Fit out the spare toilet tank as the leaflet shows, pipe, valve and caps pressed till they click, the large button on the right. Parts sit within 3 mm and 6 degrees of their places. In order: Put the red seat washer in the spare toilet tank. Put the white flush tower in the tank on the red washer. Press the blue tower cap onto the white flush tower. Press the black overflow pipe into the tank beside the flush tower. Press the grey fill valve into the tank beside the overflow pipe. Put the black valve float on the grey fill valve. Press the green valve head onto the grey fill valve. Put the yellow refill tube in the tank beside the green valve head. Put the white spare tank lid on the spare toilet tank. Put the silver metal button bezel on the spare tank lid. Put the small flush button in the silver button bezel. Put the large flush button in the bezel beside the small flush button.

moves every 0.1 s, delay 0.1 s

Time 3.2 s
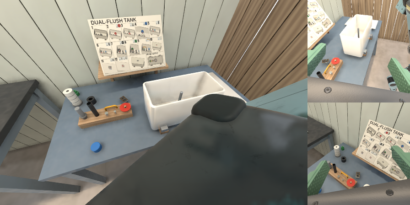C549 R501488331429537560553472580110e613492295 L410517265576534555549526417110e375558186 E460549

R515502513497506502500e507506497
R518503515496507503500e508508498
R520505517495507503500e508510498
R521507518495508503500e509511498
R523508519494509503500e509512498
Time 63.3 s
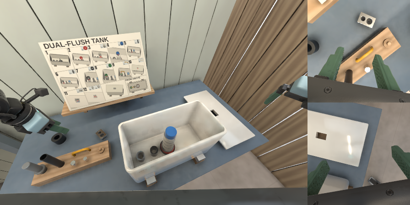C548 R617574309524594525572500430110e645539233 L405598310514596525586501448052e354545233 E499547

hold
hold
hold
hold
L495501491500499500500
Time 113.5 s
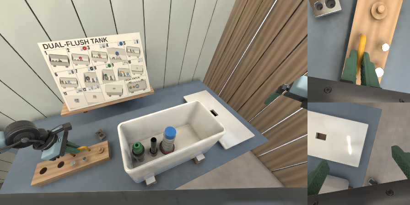C548 R617574309524594525572500430110e644539233 L409630300529595511535500406009e354549235 E499547

L512465502
L523466504
L531464506e503492520
L535463506500500501500
L536462505
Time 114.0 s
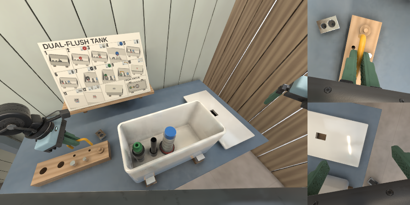C548 R617574309524594525572500430110e644539233 L420610301528595511535500406009e354545236 E499547

L536463504
L536462504499500500500
L536462502
L536463498500500500500
L536464494e515480528
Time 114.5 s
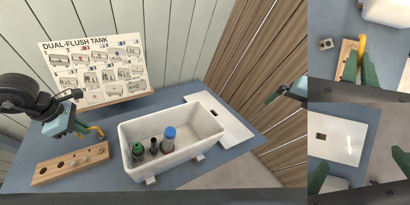C548 R617574309524594525572500430110e644539233 L442587302528596511535500406009e361538256 E499547

L535465487500500501500
L535468483
L533475490
L531485499
L534497503e527488529
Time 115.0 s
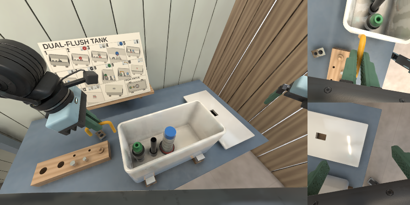C548 R617574309524594525572500430110e644539233 L458573297526596511535501407009e369528268 E499547

L538509501500500500500e531492532
L542516495e536495533
L544519488500500500500e539496533
L543521482e542498531
L539520480500501500500
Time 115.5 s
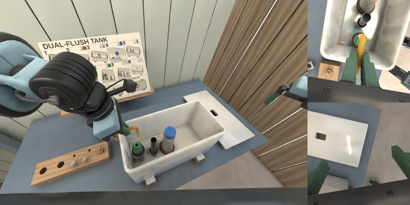C548 R617574309524594525572500430110e644539233 L483580292526596510535500406009e392524288 E499547

L525522485
L511520493
L502513498
hold
hold
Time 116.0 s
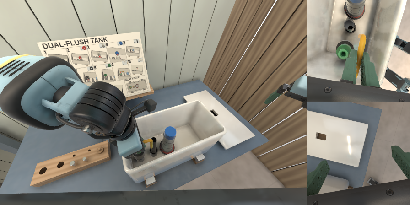C548 R617573309524594525572500430110e644539232 L490588288526596510535500406009e400527293 E499547

L500500500
L500500502
L502499511
L504499520500499500500
L505503521
L504507516
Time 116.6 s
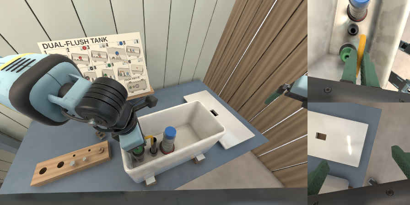C548 R617573309524594525572500430110e644539233 L491588293526596510535500406009e401528294 E499547

L502509509e504503502
L500511503e502503501
L500513500
L500514499500500500500
L500515499
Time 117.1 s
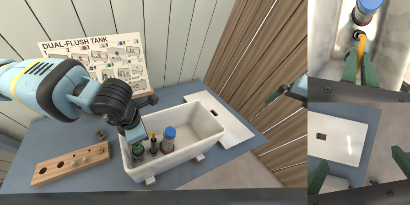C548 R617573309524594525572500430110e644539233 L492593297526596510535500407009e402530295 E499547

L500513500
L499511500
L499509500
L499505500
hold
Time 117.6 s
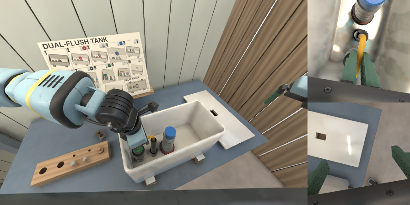C548 R617574309524594525572500430110e644539233 L492600297526596510535500406009e402535295 E499547

hold
R497510509499502501500 L500501500500500500519
R494520519499505501500 L500498500
R492529528499507502500 L498487501
R490535533499508503500 L493475501500498500500
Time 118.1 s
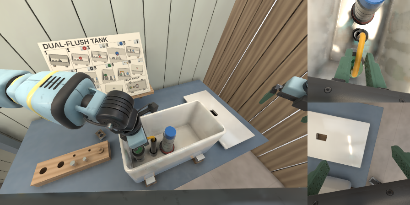C548 R616578313524594523569500428110e644537237 L492600297526596510535500407028e402535296 E499547

R489537535498508503500 L476475502500494500500e477484485
R489537536498508503500e485494541 L459479506500490500500e459486474
R488536536499509502500e481495541 L450485509501488500500
R488536536499509502460e479500540 L449489513501488500500
R489539535498509503460e477506539 L449495516500488500500
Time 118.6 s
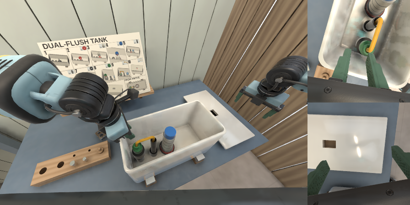C548 R610597333522596516557501418110e636534258 L476589299524596514548501412028e386528285 E499547

R489537537499509503460 L450495519500487499500
R488537537499508503460 L449497518501487499500
R488538536499508503460 L447499514501487500500
R489537535499508503460 L447499509501487500500
R490537532499508503466 L447499505501487500500
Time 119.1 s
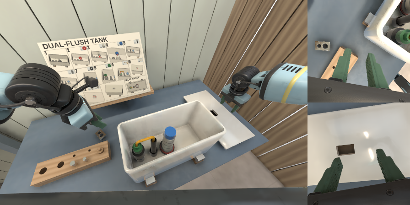C548 R604619352518598509542500409054e621541279 L448586309522595521567501426028e366533264 E499547

R493532521500505502500 L446499502501487500500
R496525510 L446500500501487500500
R500513503501501500500 L447499498501487500500
R501504500 L447499496500487500500
L446499496500487500500
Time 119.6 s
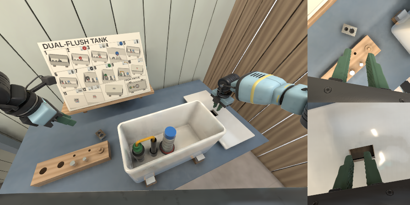C548 R601634362516598506534500406020e609551289 L415586310516595528585501447028e354540235 E499547

L446499496501487500500
L445499496501486500500
L446499496501486500500
Re500500500 L446499497501487500500e500509475
L448499497501488500500e501510480
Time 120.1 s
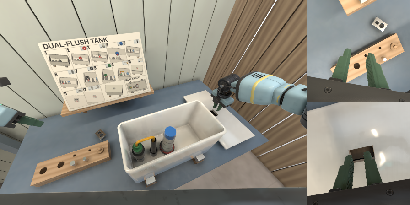C548 R601634362516598506534500406020e609551289 L388585308510594532595501468028e352544220 E499547

L459499497501490500500
L471500497500493500500
L485499499500496500500
L495500500
hold
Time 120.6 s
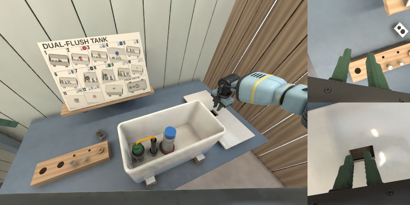C548 R601634362516598506534500406020e609551289 L368585306506594534599500483028e353546213 E499547

hold
R499511498
R498521496
R498526497
R499523499
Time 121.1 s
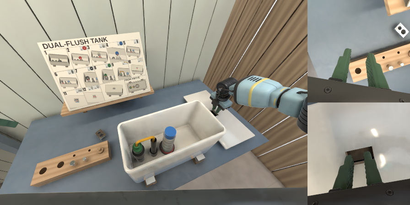C548 R601639361516598506534500406020e609553289 L368585306505594534599500484028e353546213 E499547

R500519499
R500513499
R499506500
R500502500500500500524
R500498500
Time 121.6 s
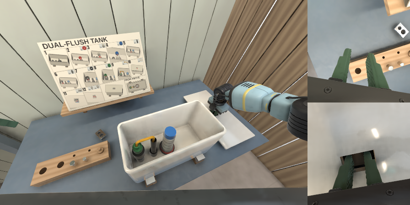C548 R601647360516598506534500406020e606558290 L368585307505594534599500484028e353546213 E499547

R500497500
hold
hold
hold
L500500500
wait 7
R500492501
R500487501e502490500
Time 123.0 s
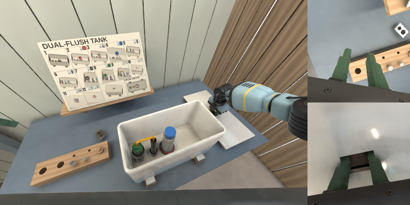C548 R601647360516598506534500406032e606558289 L368585307505594534599500484028e352546213 E499547

R499483501e503487500
R499479501
R498481501500500500500
hold
hold
